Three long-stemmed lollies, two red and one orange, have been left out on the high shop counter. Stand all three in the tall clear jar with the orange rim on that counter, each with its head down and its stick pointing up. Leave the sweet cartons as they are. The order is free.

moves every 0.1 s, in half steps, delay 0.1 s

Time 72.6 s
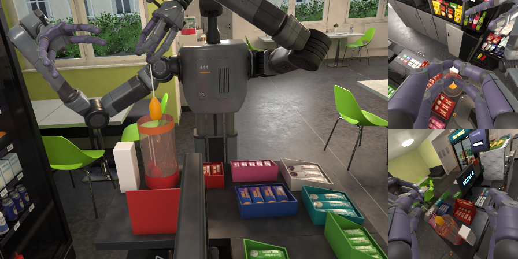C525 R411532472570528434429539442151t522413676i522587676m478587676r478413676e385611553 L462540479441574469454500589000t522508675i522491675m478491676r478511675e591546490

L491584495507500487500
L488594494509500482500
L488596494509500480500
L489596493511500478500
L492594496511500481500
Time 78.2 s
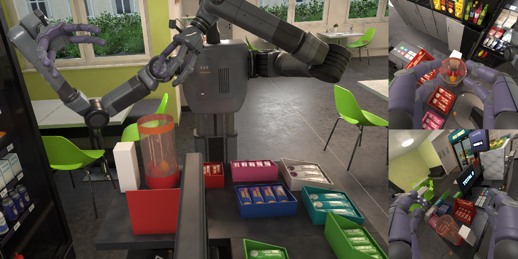C525 R411532472570528434429539442151t522413676i522587676m478587676r478413676e385611553 L476558486440573468454500589050t522535676i522466675m478466676r478534676e609557493

hold
hold
hold
hold
hold
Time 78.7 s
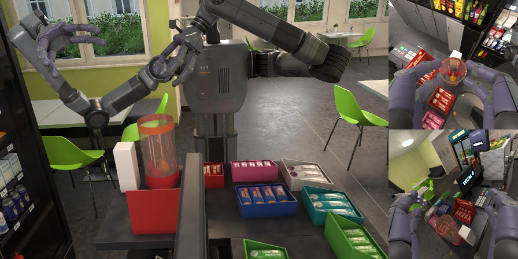C525 R411532472570528434429539442151t522413676i522587676m478587676r478413676e385611553 L476558486440573468454500589050t522535676i522466675m478466676r478534676e609557493

done
